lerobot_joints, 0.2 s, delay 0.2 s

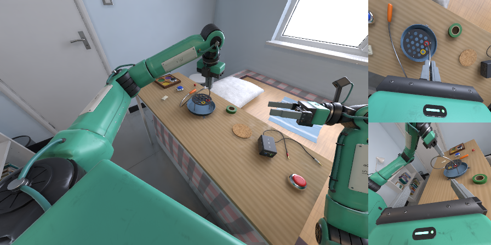R joints 42 19 -11 105 -81 85 -16, 577 -85 222, 1 98 -20, 94 -8 -34, 110. L joints 87 33 -66 89 -102 104 39, 676 182 192, 20 -3 -98, -21 -98 -1, 4. Torso joints 504. Camera 128 37 497, 62 32 -71, 46 -89 0
{"right_j1.pos": 41.5, "right_j2.pos": 18.9, "right_j3.pos": -10.5, "right_j4.pos": 104.7, "right_j5.pos": -81.3, "right_j6.pos": 84.5, "right_j7.pos": -16.3, "right_grip.pos": 100, "left_j1.pos": 87.4, "left_j2.pos": 33.4, "left_j3.pos": -65.7, "left_j4.pos": 88.9, "left_j5.pos": -101.7, "left_j6.pos": 104.2, "left_j7.pos": 39.5, "left_grip.pos": 4, "t1.pos": 503.9}

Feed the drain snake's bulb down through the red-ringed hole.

{"right_j1.pos": 41.8, "right_j2.pos": 18.9, "right_j3.pos": -10.5, "right_j4.pos": 104.7, "right_j5.pos": -81.2, "right_j6.pos": 84.6, "right_j7.pos": -16.1, "right_grip.pos": 100, "left_j1.pos": 87.1, "left_j2.pos": 34.8, "left_j3.pos": -68.4, "left_j4.pos": 90.1, "left_j5.pos": -101.3, "left_j6.pos": 100.9, "left_j7.pos": 40.0, "left_grip.pos": 0, "t1.pos": 501.7}
